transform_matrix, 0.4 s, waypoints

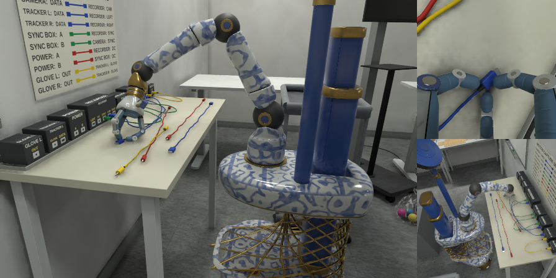R 531 209 809, 11 58 -81, 93 23 28, 22, tips 0 -19 133, 17 10 133, -16 10 133. Base. Camera 74 1070 1156, 18 -92 -35, -98 -19 1
matrix: -0.348 0.932 0.106 0.531 0.785 0.227 0.576 0.209 0.513 0.284 -0.810 0.809; gripper: 0.022; thumb: 0.000 -0.019 0.133; index: 0.017 0.010 0.133; middle: -0.016 0.010 0.133
base: 0.000 0.000 0.000

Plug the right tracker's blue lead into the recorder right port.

matrix: -0.344 0.931 0.118 0.531 0.789 0.219 0.574 0.208 0.508 0.291 -0.811 0.806; gripper: 0.009; thumb: 0.000 -0.014 0.133; index: 0.010 0.005 0.132; middle: -0.009 0.006 0.132
base: 0.000 0.000 0.001
